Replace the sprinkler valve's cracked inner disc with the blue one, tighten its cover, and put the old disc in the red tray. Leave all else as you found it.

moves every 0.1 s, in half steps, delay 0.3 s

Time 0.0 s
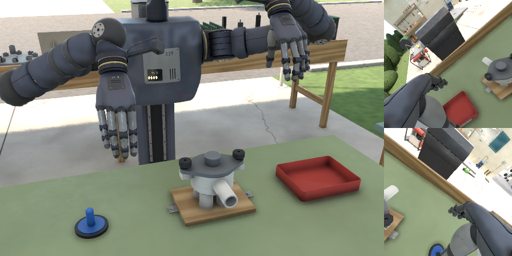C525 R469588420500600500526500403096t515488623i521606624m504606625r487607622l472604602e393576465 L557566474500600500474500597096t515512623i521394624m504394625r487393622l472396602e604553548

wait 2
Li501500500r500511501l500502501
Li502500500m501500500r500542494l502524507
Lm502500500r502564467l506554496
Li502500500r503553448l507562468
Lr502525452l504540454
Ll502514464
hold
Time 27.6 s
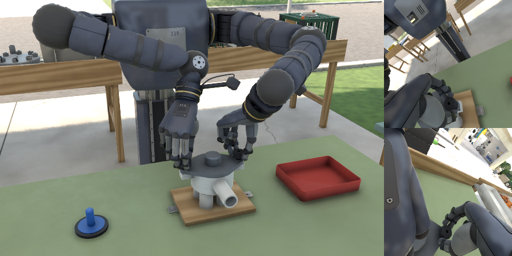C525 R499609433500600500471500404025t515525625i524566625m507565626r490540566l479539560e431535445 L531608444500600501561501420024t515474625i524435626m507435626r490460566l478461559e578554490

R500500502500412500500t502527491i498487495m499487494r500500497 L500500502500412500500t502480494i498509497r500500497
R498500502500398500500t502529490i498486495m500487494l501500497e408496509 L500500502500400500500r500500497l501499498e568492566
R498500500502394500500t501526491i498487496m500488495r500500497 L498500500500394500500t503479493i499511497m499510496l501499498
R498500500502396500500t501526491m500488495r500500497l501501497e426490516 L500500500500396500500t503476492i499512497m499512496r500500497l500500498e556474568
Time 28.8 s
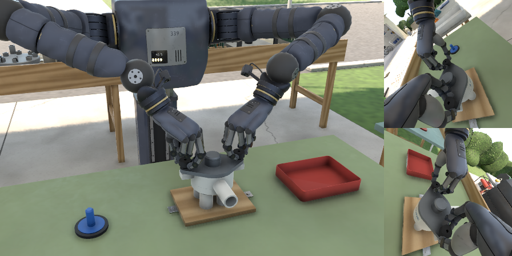C525 R499609433500600500596500471020t517528624i523564625m505563625r490541559l479540553e401532449 L531609444500600500580500560021t515471624i523436625m506436625r491459558l479459552e602541515

R500500500500432502500 L500500502500432500500i498514495r500499499l500499499
R500500500502428502500r499501499l500501499 L500500500500426500500
R500500498502416502500e558536484 L498500500502416500500
R500500498500402502500 L500500500502402498500
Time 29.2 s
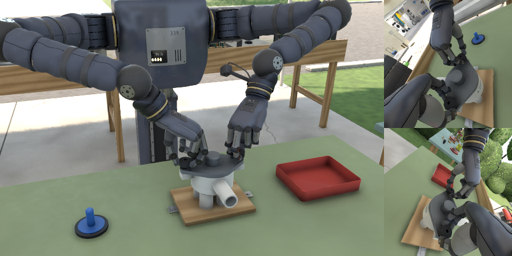C525 R499609433500600499599500515020t517528624i523564626m505563625r490542557l478541551e400544447 L531609444500600500546500589020t515471624i523436625m506436625r490459557l478459552e601537516

R500500500500396500500e595516488 L500500500500394498500e437498427
R500500500502394500500t498526490r500501500 L500500500500392498500
R500500500500402502500 L500500500502402500500
R500500500501418504500e584496504 L500500500502420500500t502474490r500499499e441508449
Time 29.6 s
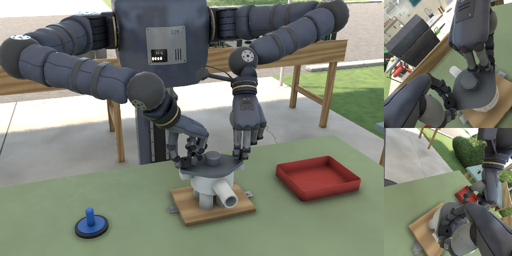C525 R499609433500600499571501571020t517528624i523564626m505563625r490542556l478542551e412552444 L531609444499600500485500599020t515471624i524435625m506436625r490458556l478458551e596538507

R500500500501446504500 L500500500502446498500
hold
R500500500500494502500 L500500500502494500500
hold
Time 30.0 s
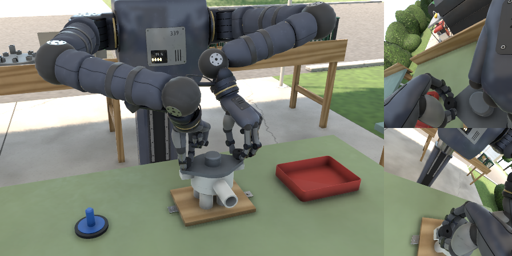C525 R499609433501600500508500600020t516528624i523564626m505563625r490543556l478542551e432553443 L531609444499600499424500565020t515471624i524436625m506436625r490458556l478458551e582539494

Rt498522493i498487496m501488496 Lt503475491i498513496m500512495
R500500500500502500500t499511497i499494498m501494498 L500500502500502500500t501488497i499506498m500506498
R500498500500504500500t501500500i500501500m499500500 L500498502500504500500t500501500i500499500m499500500
R502500500498526500500t501499500i500502500m499501500 L500498500502526500500t500502500i500498500m500498500
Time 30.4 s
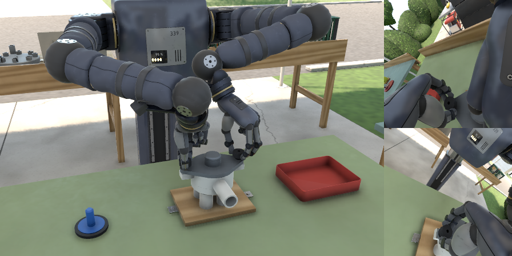C525 R499609433500600500497500600020t515528624i523564626m505564625r490543556l478542551e435553444 L531609444500600500417500556020t515471624i524436625m506436625r490457556l478458551e580540492

R502500500498556500500t500498500i500503500m499502500 L500500500502556500500t499503500i500498500m500497500
R500500500500582500500t500496500i500503500m500503500e420498497 L500500500500584502500t499503500i500497500m500496500e557490551
R500498500500600500500t500496500i500504500m501504499r500498502l500499502 L500500502500600502500t499503500i500497500
R500498502500606498500t500497500r500499504l500499503e396486507 L500498502498606500500m500498500e567498574
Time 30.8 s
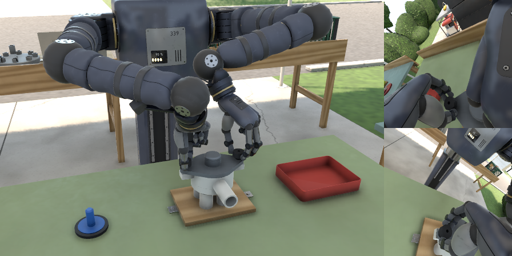C525 R499609433500600500506500600024t516527624i524566626m505565626r490543556l478542551e433553444 L531608444500600500423500563024t516473624i524434625m505435625r490457556l478458551e582539494

R498498502500606498500t500499500r500498507l501498506 L500500502498606500500r500501504l500502503
R498498502502596498500m501501500l501499503e424470517 L500500502500596502500i500499500r500501503l500501503e540488556
R500498502502578498500r500500504l501497504e450456514 L502498500500578502500r500502507l501502506
R500500500500566500500r500500502l501499503 L502498498500566502500r500501504l500500504
